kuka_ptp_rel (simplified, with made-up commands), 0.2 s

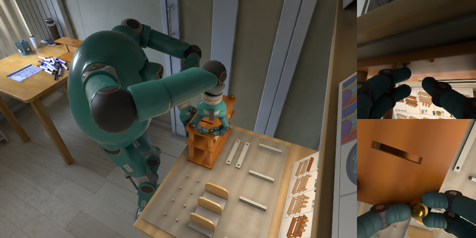R joints 109 89 -95 119 -73 80 -128, 382 -302 189, 1 1 -100, 100 -7 1, 11, tips 0 -14 128, 12 14 130, -12 13 129. L joints 74 20 -84 114 -164 62 160, 359 -185 43, 47 -64 -61, 80 59 0, 12, tips 0 15 145, 12 -15 147, -12 -14 147. Torso joints 484. Base. Camera 323 -867 753, -6 75 -66, 100 4 -5

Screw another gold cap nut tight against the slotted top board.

R: PTP_REL {A1 3.01, A2 -0.07, A3 -3.20, A4 0.10, A5 0.55, A6 -1.08, A7 25.00}
R: GRIP(0.0)
R: SET_thumb({thumb_x 0.0, thumb_y 1.7, thumb_z -1.4})
R: SET_index({index_x 0.0, index_y -1.7, index_z -1.5})
L: PTP_REL {A1 0.16, A2 0.07, A3 0.08, A4 0.25, A5 -0.03, A6 0.24, A7 0.00}
L: GRIP(14.4)
